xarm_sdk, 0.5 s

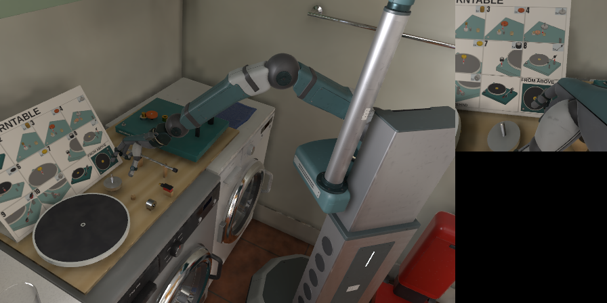R 238 754 937, -35 52 -78, 83 56 0, 58, tips 15 -3 124, 15 96 126, 6 43 74. Base. Camera -662 705 1678, 75 -26 -60, -26 -96 9
arm.set_servo_cartesian([238.1, 753.8, 936.8, -179.7, -38.8, 124.0])
arm.set_gripper_position(514)
arm.move_thumb(15.2, -3.3, 124.3)
arm.move_index(14.7, 96.2, 125.5)
arm.move_middle(6.3, 43.3, 73.9)
base.move(0.0, 0.0, 0.0)

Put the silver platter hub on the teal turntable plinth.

arm.set_servo_cartesian([226.8, 759.3, 926.1, -179.9, -38.9, 124.9])
arm.set_gripper_position(511)
arm.move_thumb(15.2, -3.2, 124.3)
arm.move_index(14.7, 96.1, 125.6)
arm.move_middle(6.3, 43.7, 73.4)
base.move(-0.1, 0.0, 0.0)
